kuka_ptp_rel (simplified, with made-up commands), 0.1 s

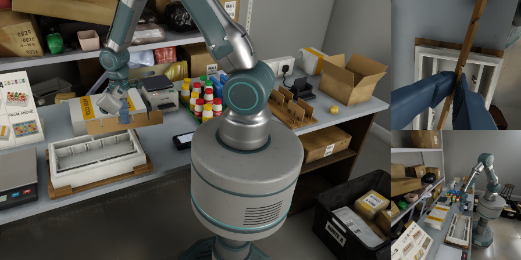R joints -51 32 120 0 28 -40, 317 355 166, -1 -1 -100, -100 -3 1, 3. Torso joints 241. Base. Camera -651 340 790, 79 -21 -58, -25 -97 1

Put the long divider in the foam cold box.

PTP_REL {A1 -2.10, A2 1.50, A3 -3.06, A4 -0.14, A5 1.59, A6 0.13}
GRIP(0.1)
